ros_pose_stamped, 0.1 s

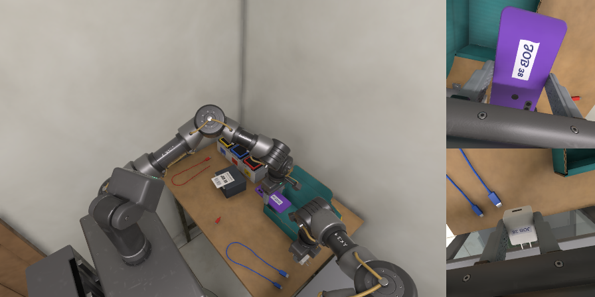R 499 -176 117, 1 0 -100, 100 3 1, 35. L 577 52 148, 0 0 -100, -100 -4 0, 70. Base. Camera 83 -337 1018, 40 59 -70, 81 -58 -3
right_pose: {position: {x: 0.4987, y: -0.1758, z: 0.1175}, orientation: {x: 0.696, y: 0.718, z: 0.004, w: 0.000}}
right_gripper: {position: 0.0348}
left_pose: {position: {x: 0.5771, y: 0.0516, z: 0.1481}, orientation: {x: 0.720, y: -0.694, z: 0.001, w: 0.000}}
left_gripper: {position: 0.0703}
base: {forward: 0.0000, left: 0.0000, turn_left: 0.000}

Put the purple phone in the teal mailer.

right_pose: {position: {x: 0.4987, y: -0.1763, z: 0.1174}, orientation: {x: 0.696, y: 0.718, z: 0.004, w: 0.000}}
right_gripper: {position: 0.0269}
left_pose: {position: {x: 0.5983, y: 0.0254, z: 0.1326}, orientation: {x: 0.726, y: -0.688, z: -0.002, w: 0.004}}
left_gripper: {position: 0.0602}
base: {forward: 0.0001, left: 0.0000, turn_left: 0.000}
